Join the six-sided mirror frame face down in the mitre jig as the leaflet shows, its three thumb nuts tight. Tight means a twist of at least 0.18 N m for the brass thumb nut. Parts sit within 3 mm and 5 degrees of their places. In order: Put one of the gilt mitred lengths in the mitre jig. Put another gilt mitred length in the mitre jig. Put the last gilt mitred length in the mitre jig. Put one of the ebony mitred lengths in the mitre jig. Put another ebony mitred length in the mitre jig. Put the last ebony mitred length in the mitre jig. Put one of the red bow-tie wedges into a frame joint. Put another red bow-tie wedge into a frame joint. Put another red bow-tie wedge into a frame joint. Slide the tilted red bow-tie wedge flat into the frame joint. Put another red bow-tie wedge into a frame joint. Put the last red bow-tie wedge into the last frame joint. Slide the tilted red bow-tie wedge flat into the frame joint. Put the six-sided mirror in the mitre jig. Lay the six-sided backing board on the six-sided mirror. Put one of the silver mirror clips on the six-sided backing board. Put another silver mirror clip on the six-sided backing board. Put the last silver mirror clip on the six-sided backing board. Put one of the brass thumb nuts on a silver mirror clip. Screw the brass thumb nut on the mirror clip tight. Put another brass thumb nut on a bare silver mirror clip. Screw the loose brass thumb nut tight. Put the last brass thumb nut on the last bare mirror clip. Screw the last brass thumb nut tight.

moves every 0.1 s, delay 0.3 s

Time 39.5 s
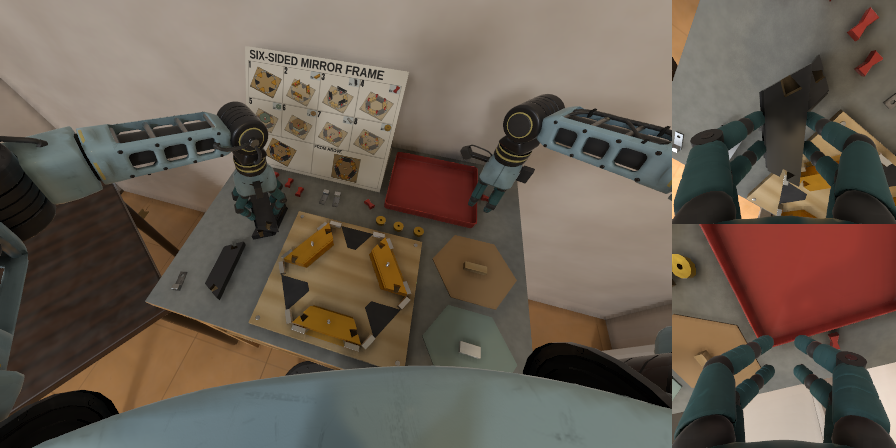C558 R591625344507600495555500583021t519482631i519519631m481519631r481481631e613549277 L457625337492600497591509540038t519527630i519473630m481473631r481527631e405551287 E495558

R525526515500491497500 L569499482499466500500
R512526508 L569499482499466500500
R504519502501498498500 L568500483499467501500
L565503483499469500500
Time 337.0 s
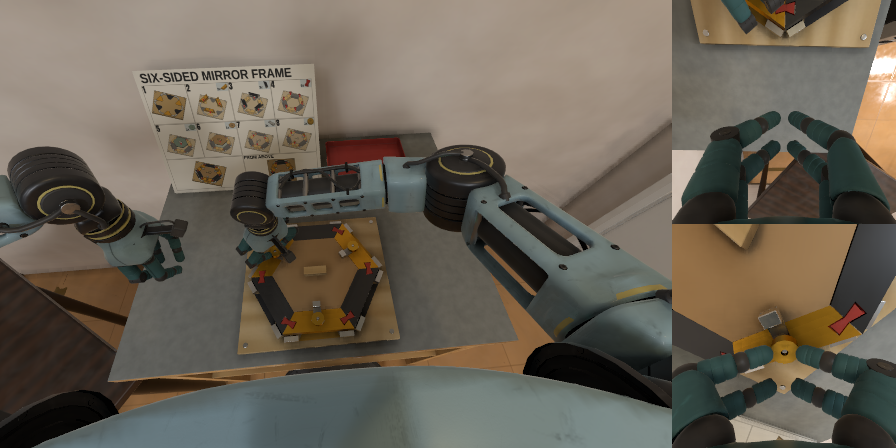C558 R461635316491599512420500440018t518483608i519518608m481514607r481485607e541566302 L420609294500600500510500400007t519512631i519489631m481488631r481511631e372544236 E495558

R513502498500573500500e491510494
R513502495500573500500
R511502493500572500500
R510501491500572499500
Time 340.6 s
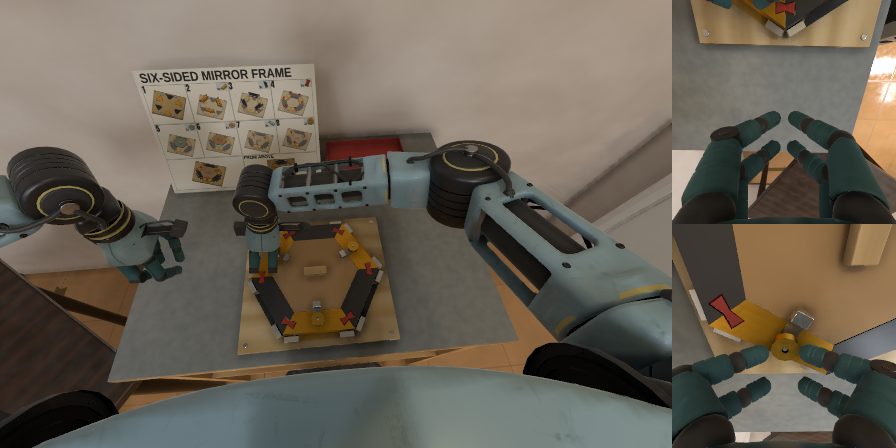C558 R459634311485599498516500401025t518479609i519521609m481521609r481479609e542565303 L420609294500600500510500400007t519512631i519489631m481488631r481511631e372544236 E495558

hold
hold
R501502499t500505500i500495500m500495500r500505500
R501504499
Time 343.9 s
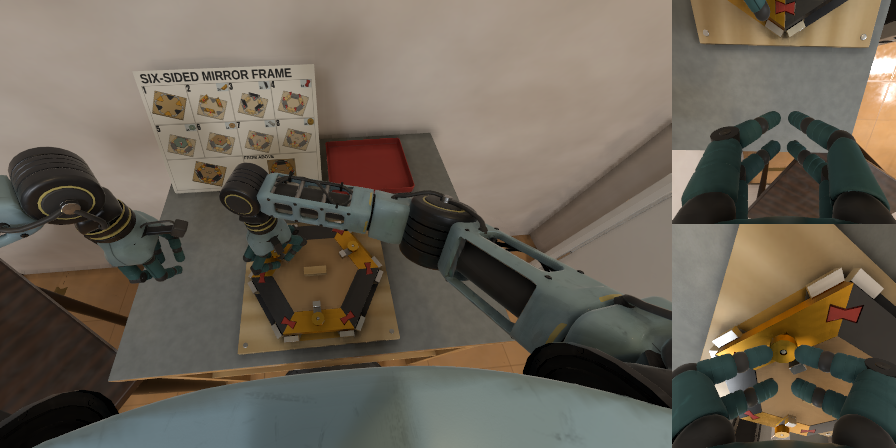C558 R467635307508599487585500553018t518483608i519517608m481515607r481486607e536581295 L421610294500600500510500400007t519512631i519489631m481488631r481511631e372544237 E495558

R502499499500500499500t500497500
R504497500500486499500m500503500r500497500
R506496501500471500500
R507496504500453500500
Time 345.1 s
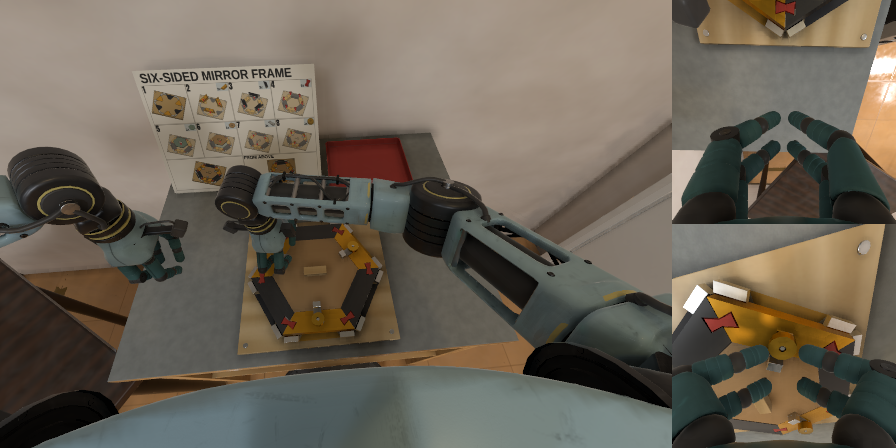C558 R469634312515599500502499600025t518479609i519521609m481520609r481480608e536575297 L421609294500600500510500400007t519512631i519489631m481488631r481511631e372544236 E495558

R492500507500428500500e504486507
R491499505500428500500
R490499503500428500500
R489499500500428500500
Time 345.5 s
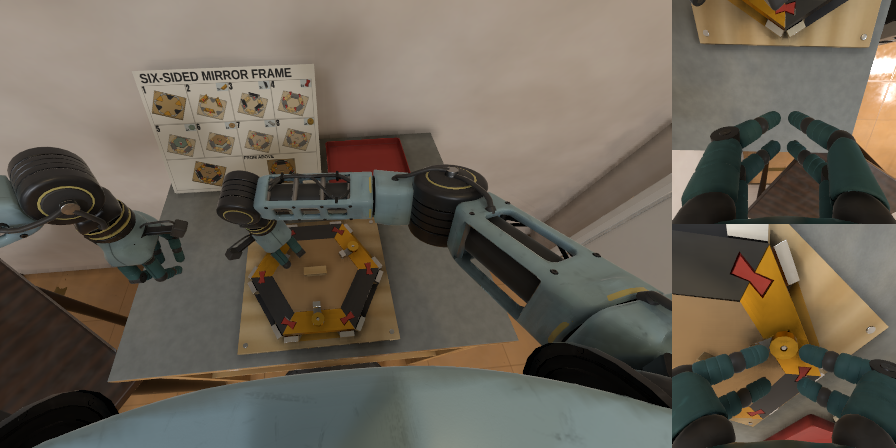C558 R467634316511599512426500567025t518479609i519521609m481520609r481480609e537571299 L421609294500600500510500400007t519512631i519489631m481488631r481511631e372544236 E495558

R489499498500428500500
R490499496500428500500e506492504
R491499493500428500500e505493503
R493500491500427500500e504494503
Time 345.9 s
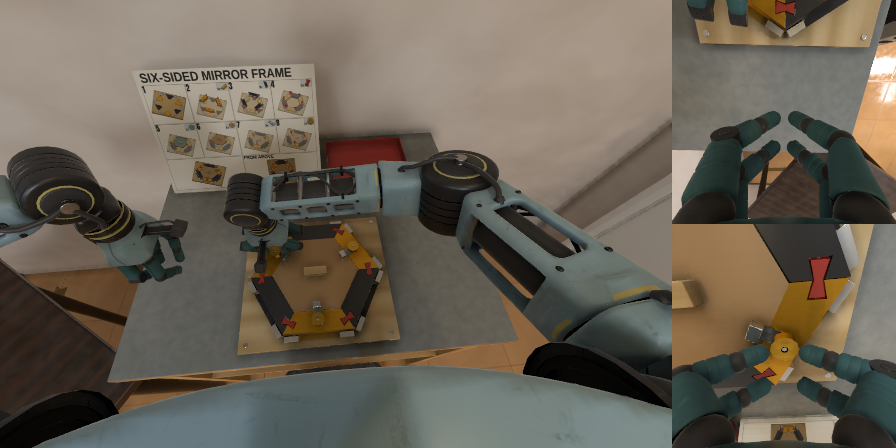C558 R463634317498599516401500488025t518479609i519521609m481521609r481479609e539567301 L421609294500600500510500400007t519512631i519489631m481488631r481511631e372544236 E495558

R494499489500427501500e503496502
R497499488500428501500e502496502
R499499488500430500500
R501499489500437500500
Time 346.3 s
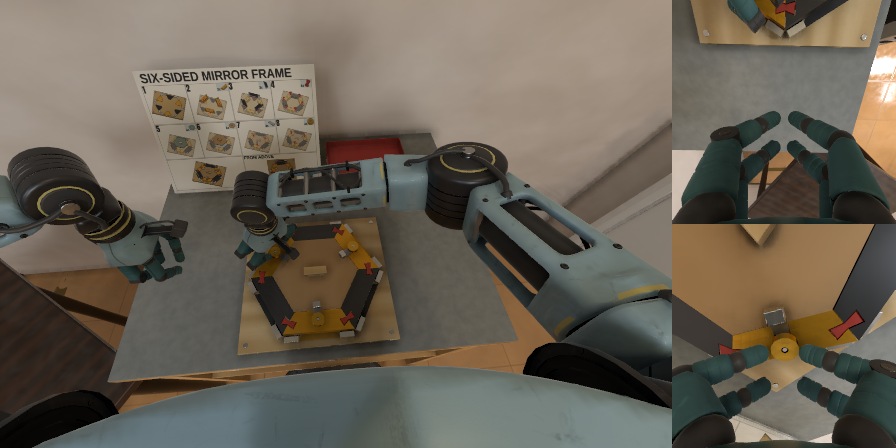C558 R460634314488599509444501417025t518479609i519521609m481521609r481479609e541565303 L420610294500600500510500400007t519512631i519489631m481488631r481511631e372544236 E495558

R502499491500448500500
R502499493500467501500
hold
R501500498500495500500
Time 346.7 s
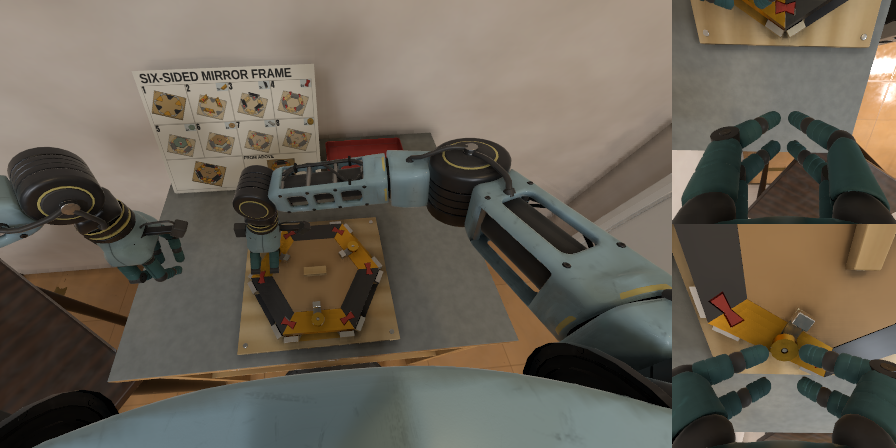C558 R459634311485599497520500402025t518479609i519521609m481521609r481479609e542564303 L420609294500600500510500400007t519512631i519489631m481488631r481511631e372544236 E495558

R501500499
hold
hold
R501502499t500505500i500495500m500495500r500505500
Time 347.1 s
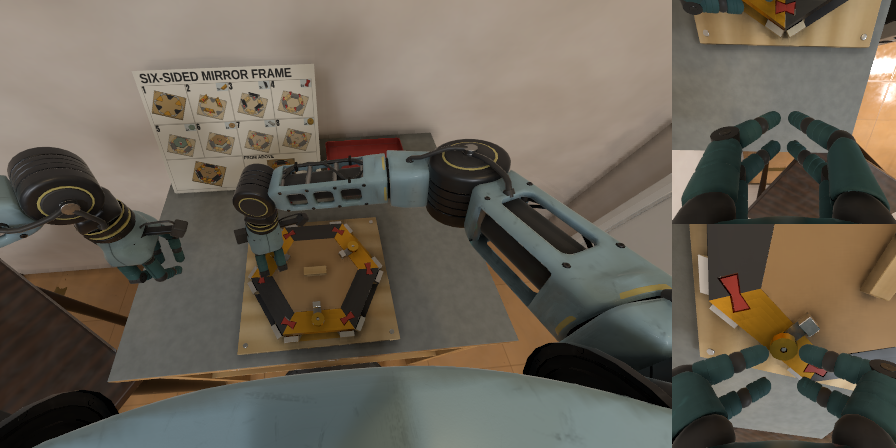C558 R459634309486599494540500409025t518479609i519521609m481521609r481479609e542564303 L420609294500600500510500400007t519512631i519489631m481488631r481511631e371544236 E495558

R501503499
R501504499t500505500i500495500r500505500
R501503500500502500500t500501499i500498499m500498499r500502499
R501503502500514500500t500502498i500496497m500498498r500502498
R500502504500529500500
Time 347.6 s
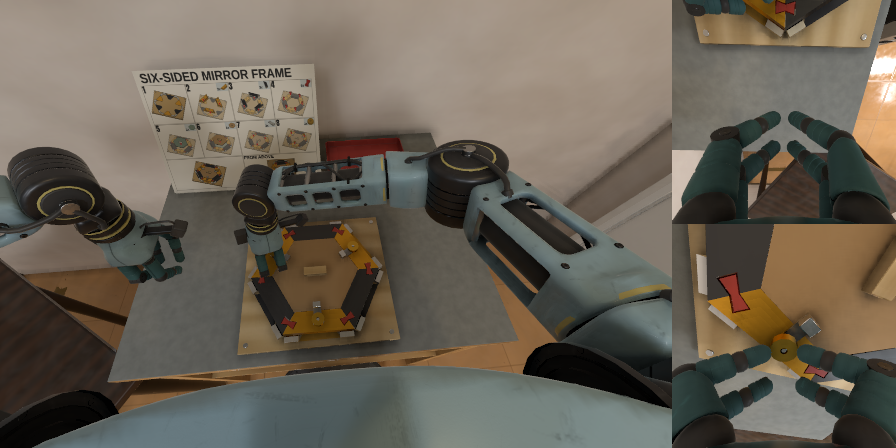C558 R459635309486599494540500408019t518482609i519518609m481518609r481482609e541564303 L420609294500600500510500400007t519512631i519489631m481488631r481511631e372544236 E495558

R500502507500548501500m500498498r500502498
R501502510500561501500e501500500
R504501511500569501500
R506501511500572500500
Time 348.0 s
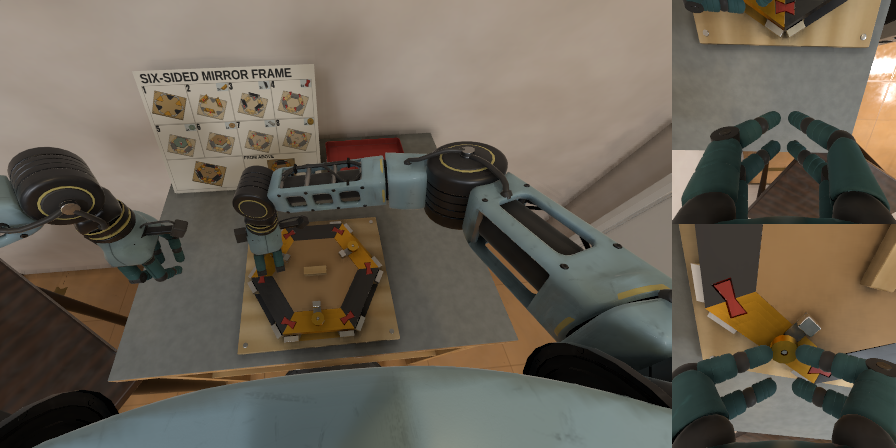C558 R459635310486599496527500404018t518483608i519518608m481515607r481485608e541565303 L420610294500600500510500400007t519512631i519489631m481488631r481511631e372544236 E495558

R508501509500573500500
R510501508500573500500
R511501506501573501500e494506497
R513501504501573501500e493506497
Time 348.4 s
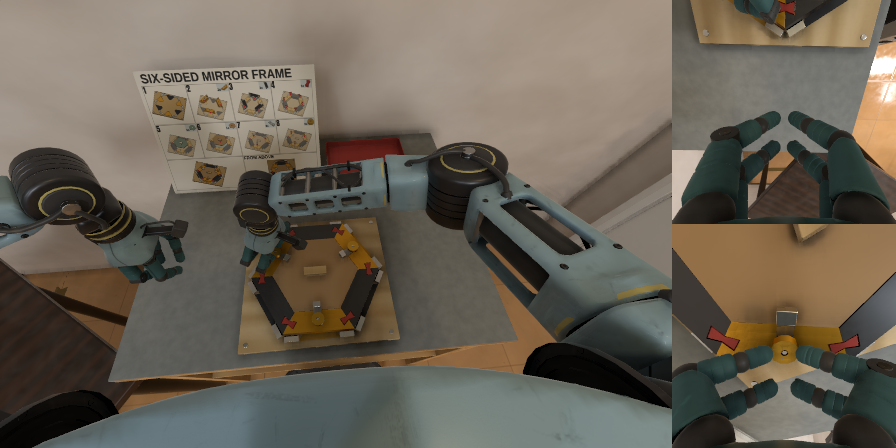C558 R459636314487599507455500411018t518483608i519518608m481514606r481486606e541565303 L420610294500600500510500400007t519512631i519489631m481488631r481511631e372544237 E495558

R513501501501573500500e492508495
R513501499500573500500e491510494
R513502497500573500500e491510494
R512502494501574500500t500501500m500501501r500499501
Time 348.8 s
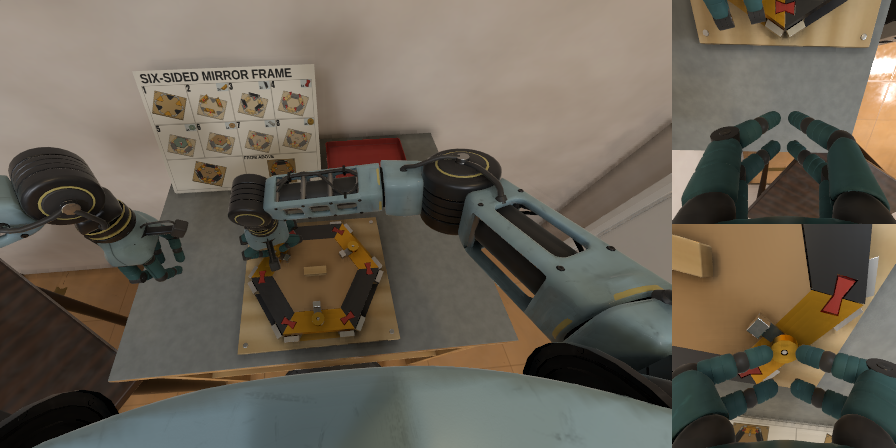C558 R463635317496599515403500476018t518483608i519518608m481514606r481486606e540567302 L421610294500600500510500400007t519512631i519489631m481488631r481511631e372544236 E495558

R511501492501574499500
R509501490501573499500
R507501489500573499500e494513492
R504502488500573500500t500502499i500498500e496512493
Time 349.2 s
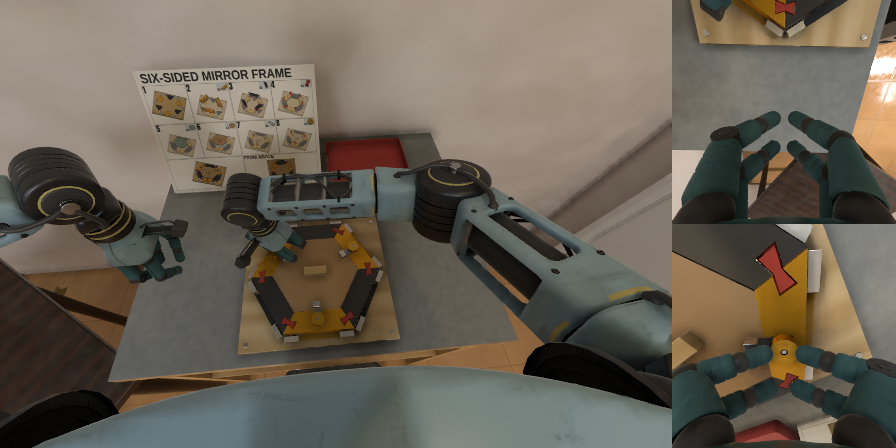C558 R467636316508599512418500557018t518483608i519518608m481514606r481486606e538570300 L420610294500600500510500400007t519512631i519489631m481488631r481511631e372544237 E495558

R502502487500573500500
R499502488500573499500
R497501489500574499500
R495501490500572499500
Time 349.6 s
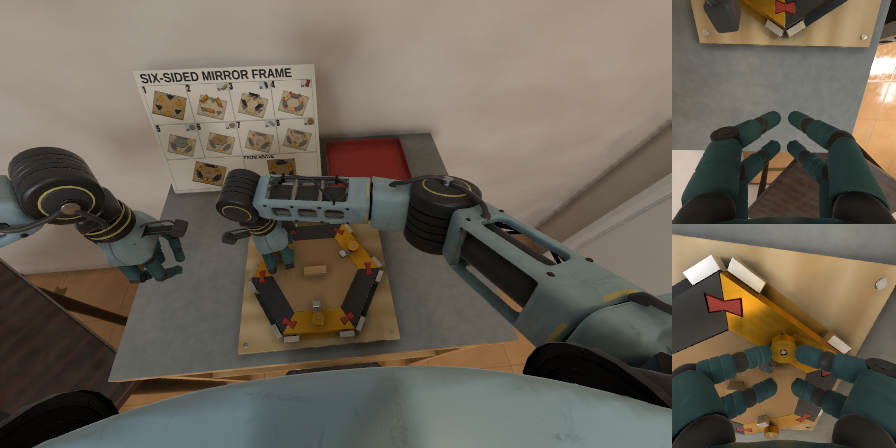C558 R469636312515599501490500599018t518482608i519517608m481515607r481486607e536575298 L421610294500600500510500400007t519512631i519489631m481488631r481511631e372544237 E495558

R495502492500564499500e502513493
R495502494500552500500e502510495
R497501497500534500500t500501500i500499500
R499500498t500499500i500501500m500501500r500499500
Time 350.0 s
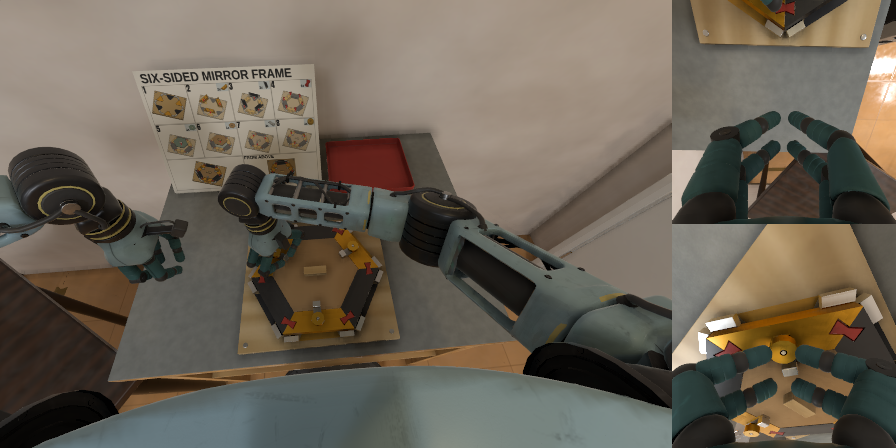C558 R468636308511599490568500573019t518482608i519517608m481515607r481486607e536580295 L421610294500600500510500400007t519512631i519489631m481488631r481511631e372544237 E495558

R501499499t500497500i500503500m500503500r500497500
R502498499499500500500
R503497500499488499500
R505496501498473499500
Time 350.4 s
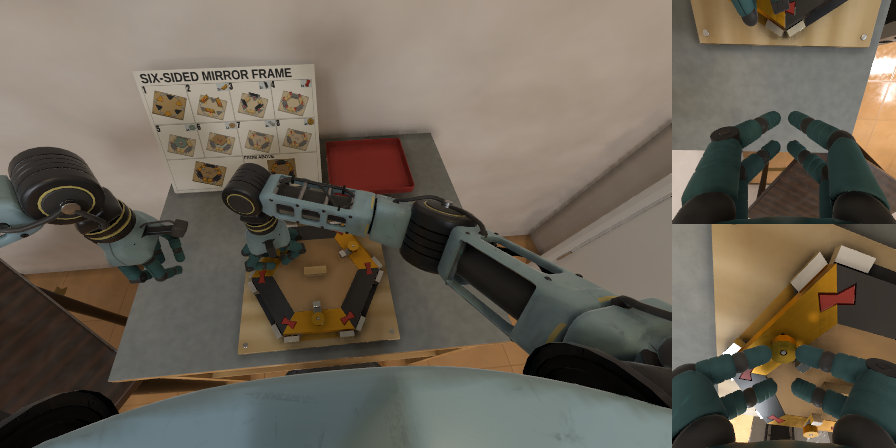C558 R466636307505599486594500535019t518482608i519518608m481515607r481486607e537582293 L421610294500600500510500400007t519512631i519489631m481488631r481511631e372544237 E495558

R507496503498456498500
R508497505497444498500m500503501r500497501
R508498508498437497500t500500501i500500501
R507498509498434497500e490482506
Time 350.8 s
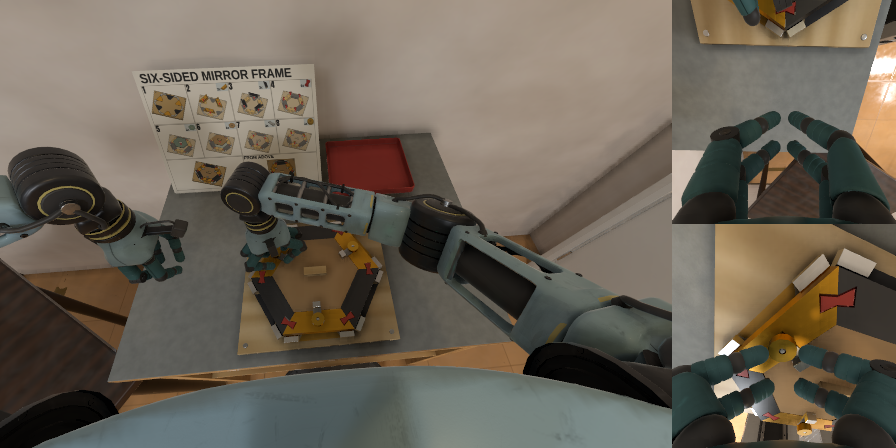C558 R466635307508599485589500545024t518479608i519520608m481517607r481483607e536581294 L421610294500600500510500400007t519512631i519489631m481488631r481511631e372544236 E495558

R505498510499433497500m500502501r500498501e492482506
R503498510499434496500t500496500i500504500m500505501r500495501e494483505
R501498509500441496500t500496500i500504500e495486504
R500499507501452496500m500504501
